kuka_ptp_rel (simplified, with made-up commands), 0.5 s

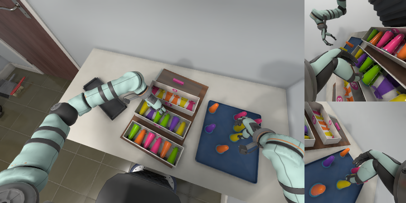R joints 21 55 -11 119 75 -92 52, 468 -300 172, 0 0 -100, 98 21 0, 38, tips 13 14 105, 18 65 105, 3 65 106. L joints 56 37 -50 82 122 -82 -41, 471 55 119, 0 -11 -99, 26 96 -11, 33, tips 10 -17 104, 18 -62 105, 3 -62 105. Torso joints 283. Base. Camera 237 -29 760, 39 17 -91, 31 -95 -5

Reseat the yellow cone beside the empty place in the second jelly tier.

R: GRIP(38.5)
L: PTP_REL {A1 4.76, A2 1.63, A3 -5.40, A4 1.57, A5 -5.24, A6 -3.14, A7 8.29}
L: GRIP(33.6)
L: SET_thumb({thumb_x 1.9, thumb_y 0.7, thumb_z 1.0})
L: SET_index({index_x 0.4, index_y -0.2, index_z 0.9})
